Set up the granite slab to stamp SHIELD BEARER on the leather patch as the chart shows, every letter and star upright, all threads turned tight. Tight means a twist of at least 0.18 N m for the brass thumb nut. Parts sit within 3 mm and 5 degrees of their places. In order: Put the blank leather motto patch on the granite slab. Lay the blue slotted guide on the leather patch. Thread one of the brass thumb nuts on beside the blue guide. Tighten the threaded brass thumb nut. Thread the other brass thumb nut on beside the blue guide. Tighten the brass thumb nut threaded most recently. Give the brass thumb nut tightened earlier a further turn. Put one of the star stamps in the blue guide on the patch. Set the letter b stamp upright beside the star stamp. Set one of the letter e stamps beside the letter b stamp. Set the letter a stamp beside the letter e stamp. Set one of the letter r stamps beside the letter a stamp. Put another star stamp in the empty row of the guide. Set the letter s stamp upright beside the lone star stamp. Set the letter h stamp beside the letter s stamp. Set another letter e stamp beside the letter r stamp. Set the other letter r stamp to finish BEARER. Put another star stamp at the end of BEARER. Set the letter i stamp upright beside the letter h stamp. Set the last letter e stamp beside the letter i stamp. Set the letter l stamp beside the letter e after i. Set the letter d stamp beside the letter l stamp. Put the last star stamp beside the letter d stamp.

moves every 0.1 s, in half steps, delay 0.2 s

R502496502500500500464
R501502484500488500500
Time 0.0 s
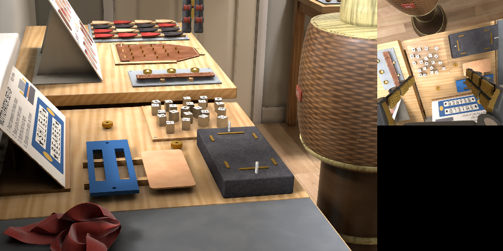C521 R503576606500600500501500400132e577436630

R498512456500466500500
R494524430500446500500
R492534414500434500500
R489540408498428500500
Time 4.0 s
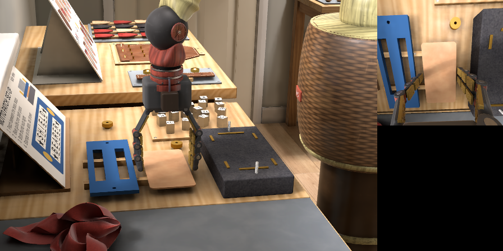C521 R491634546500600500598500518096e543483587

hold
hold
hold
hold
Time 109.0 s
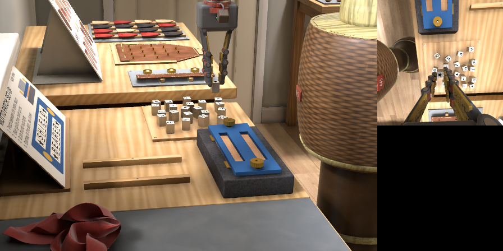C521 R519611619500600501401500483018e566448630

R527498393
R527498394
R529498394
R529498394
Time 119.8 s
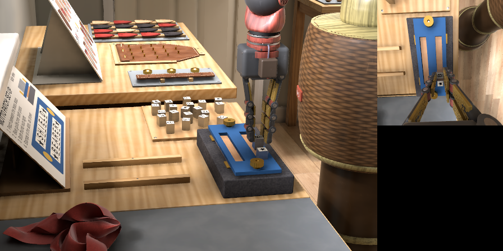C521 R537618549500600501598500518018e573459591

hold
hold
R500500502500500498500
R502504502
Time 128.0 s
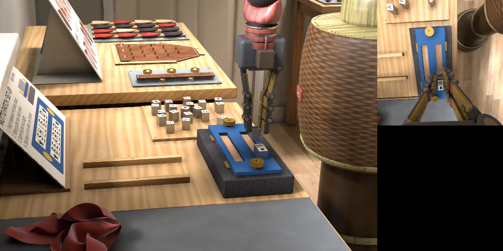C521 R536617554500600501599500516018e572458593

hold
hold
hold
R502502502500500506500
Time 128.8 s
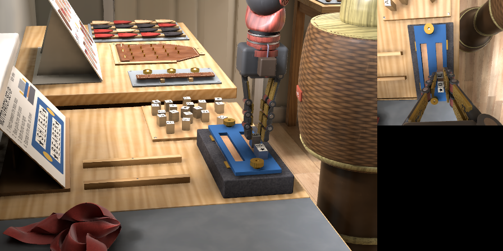C521 R537619553497600501599503517018e573459592

R504504500
R505502488500498500500
R505498480
R501496484
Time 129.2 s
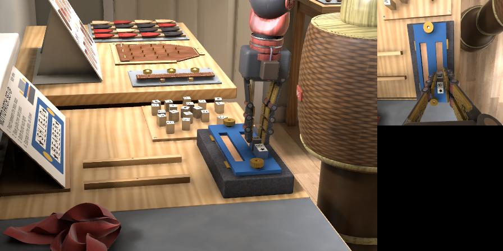C521 R537621553495600500598505517018e573460591

R500498494500502500500
R498500498
R500502498
hold
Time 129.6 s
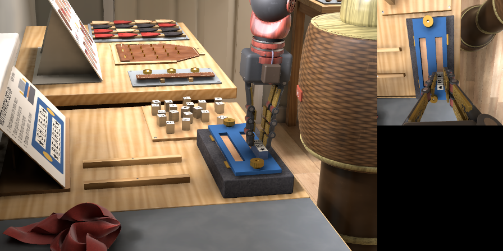C521 R537621550496600501598504517018e573461590

hold
R500500500498500502510
hold
hold
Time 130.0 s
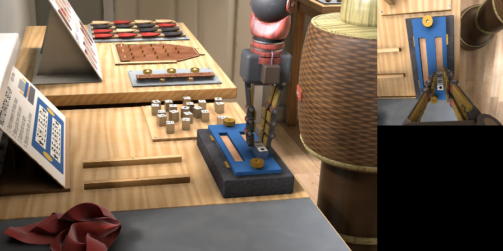C521 R537621550496600501599504517018e573461589

hold
R500500500
hold
R498484508500500498500
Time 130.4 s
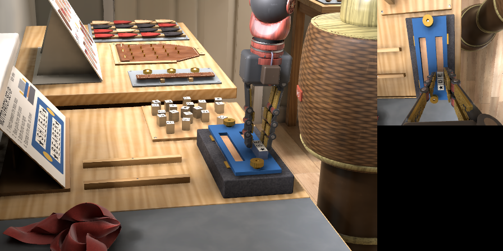C521 R537621550495600501599505517027e573461589

R489464519500502492500
R472462535499502490500
R451478559500502494500
R438494573500502498500
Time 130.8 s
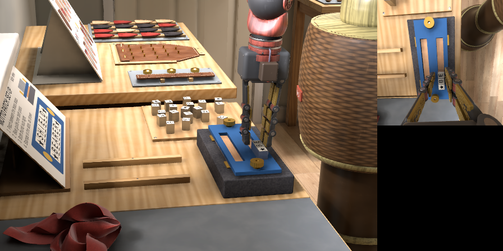C521 R536619551497600501599502516028e572459592

R434496577
R434496577500502502500
R434496577500504502500
R434496575
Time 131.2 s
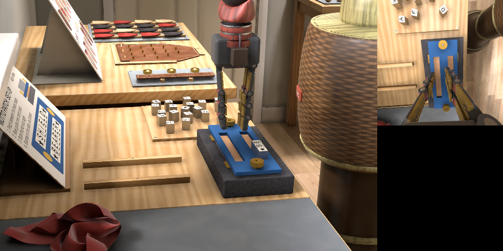C521 R523616565501600500599499515028e565458600

R434496575502502502500
R434498577502502502500
R434498579
R434500577502502502500
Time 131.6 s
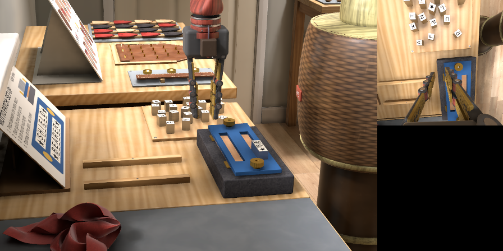C521 R509616580501600499599499513028e558458609

R436508573502504502500
R451526559
R474548533
R495548512
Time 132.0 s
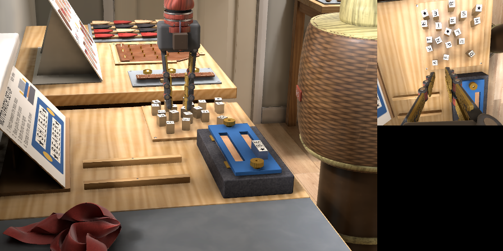C521 R494617596501600500599499511028e550461618

R502524502
hold
hold
R502498502
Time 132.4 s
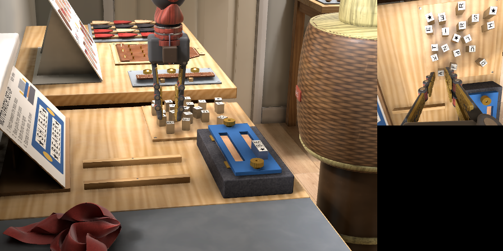C521 R490626600500600500599499511028e544467619

R502504502
R504510500
R506514500
R504514502
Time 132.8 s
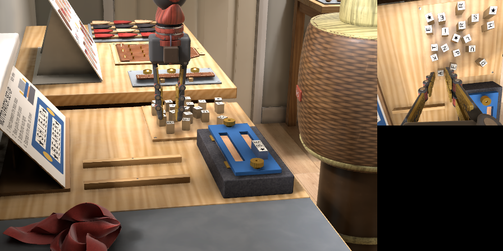C521 R491626600500600501599500511028e544468619

R502512502498500500485
R502506502
hold
R502498502
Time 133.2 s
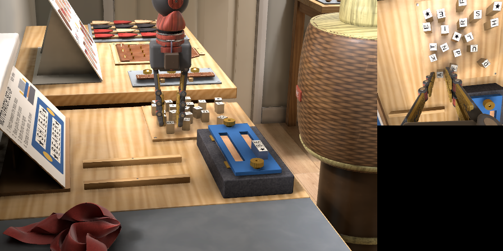C521 R491629600500600500599500511028e542470618

hold
hold
hold
hold
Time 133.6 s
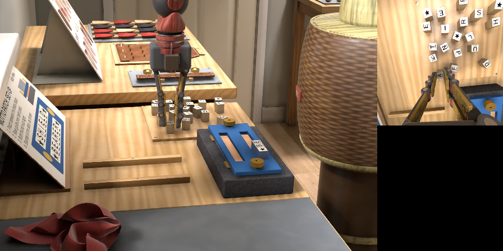C521 R491630600500600500599500511019e542470618

R502496502500500500494
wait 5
Re484494491
Re484494491
R502496502
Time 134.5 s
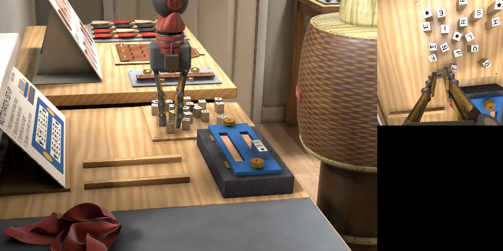C521 R491630600500600500599500511018e542470618

hold
R504490502
R502466502
R504436500
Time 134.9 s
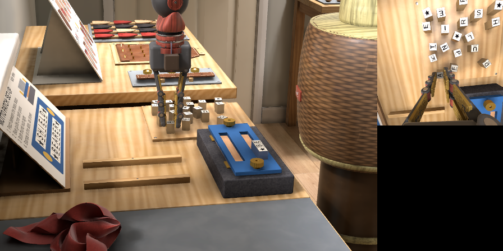C521 R491630600500600500599500511018e541469618

R512414491
R527412479500498500500
R546438458
R565470439502498498500
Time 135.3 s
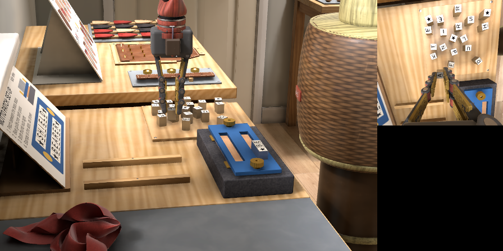C521 R492619600500600500599500511018e547462619

R576492428502496498500
R576498426
R579498430498496500500
R579496430
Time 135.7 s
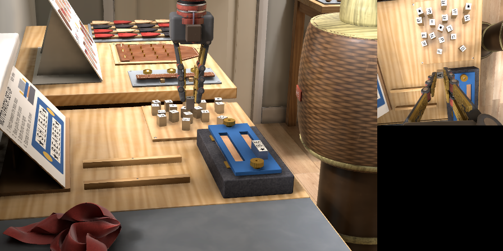C521 R505611588499600501599500513018e558455614

R579496430498498498500
R578498428498498498500
R576500428498496498500
R573504432
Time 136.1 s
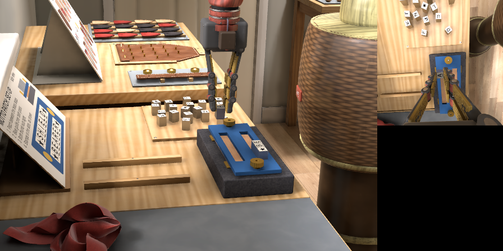C521 R521611572499600501599501515018e566453605

R550524455498498498500
R523540481
R506530498
R500510502
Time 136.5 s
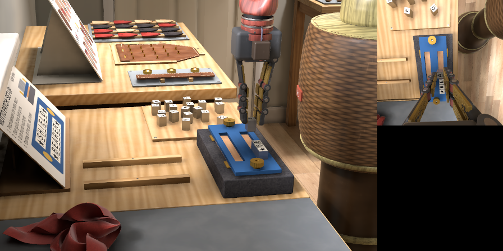C521 R535613559499600501599501517018e573454597

hold
hold
R502500500
R500506500500500498500
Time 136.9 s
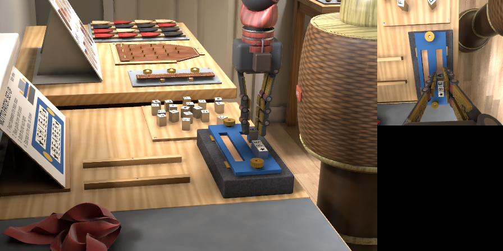C521 R536618558500600500599500517018e571456595

R500508502
R502508502
R504504502500498500500
R506502498500496502500
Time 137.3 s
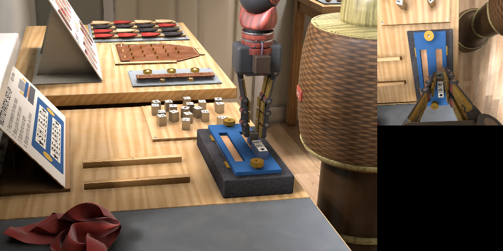C521 R536619558501600500599499517018e570458594

R507500490
R507498482500498500500
R503498484500500498500
R502500492498502498500
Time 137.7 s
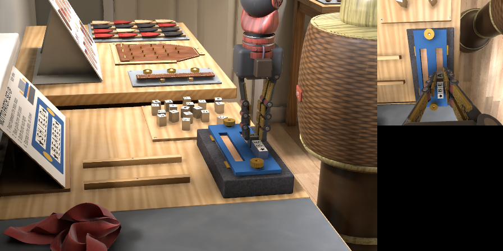C521 R536620557500600500598500518018e570459593

R500502500498504500500
hold
R502500500500500500500
hold
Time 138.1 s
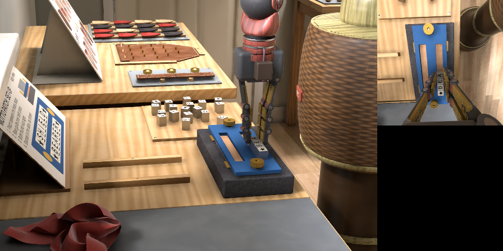C521 R536621555501600500599499517018e569460592

hold
R502500502500500500510
hold
hold
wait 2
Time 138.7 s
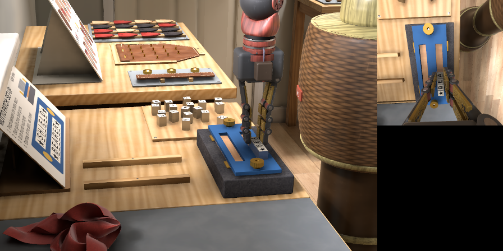C521 R536621555501600500599499517018e569460591

hold
R500492504
R495474518
R488460537500500502496
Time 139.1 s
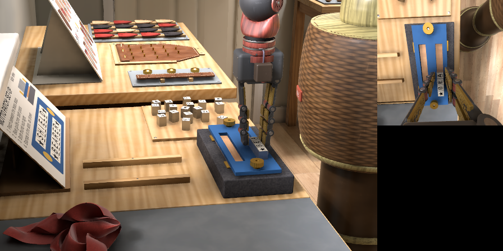C521 R536621555501600500599499517028e569460592

R477468565
R469486590
R463496602
R459498604
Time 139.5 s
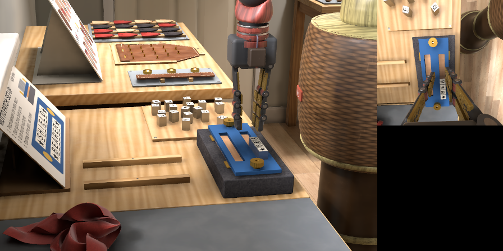C521 R532616565500600500598500517028e570455598

R461498604
R463496602
R463496602
R461496602
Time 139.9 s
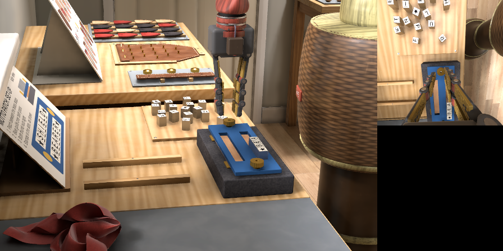C521 R523616586501600500599500517024e564454610

R461498604
R459496604
R459496604
R461498602
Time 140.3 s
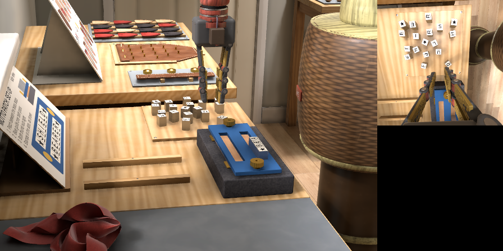C521 R514616610500600499599500517024e558453625

R461502602
R463510596
R475536565
R490554531
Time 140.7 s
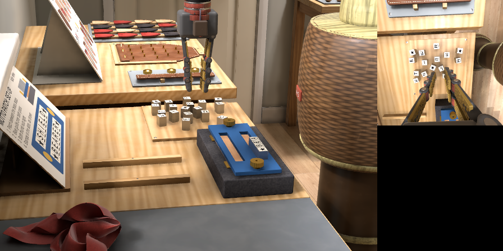C521 R506617629500600499599500517024e554454634

R498542508
R500514502
R502496502500500502500
R504496502
